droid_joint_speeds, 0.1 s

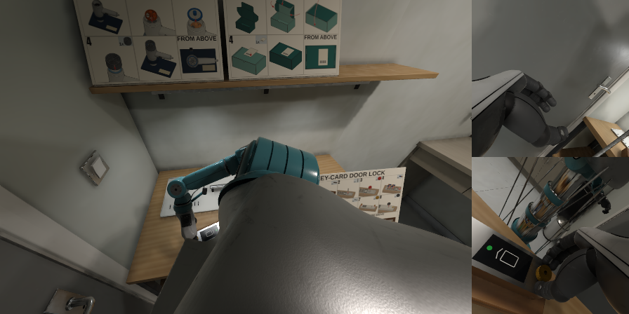R joints 14 56 -41 95 91 -75 -103, 266 -296 912, 1 1 -100, -48 88 0, 30, tips 15 24 124, 24 70 125, 7 69 125. L joints -41 -5 43 86 115 -83 -42, 117 267 950, 34 -92 -18, -94 -35 -1, 38, tips 15 -20 124, 21 -74 125, 4 -74 125. Torso joints 490. Base. Head -76 40. Camera 44 -82 1557, 19 -74 -65, -97 -25 0

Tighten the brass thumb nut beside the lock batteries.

[0.77, -0.31, -0.84, -0.12, -0.47, -0.89, -1.17, 0.68, 0.000, 0.000, 0.000, 0.000, 0.000, 0.000, 0.000, 0.000, 0.000, -0.01, 0.00, 0.00, 0.02, 0.00, 0.00, 0.02, 0.60, 0.000, 0.000, 0.000, 0.000, 0.000, 0.000, 0.000, 0.000, 0.000, -0.005, 0.000, 0.000, 0.00, 0.00, 0.00]
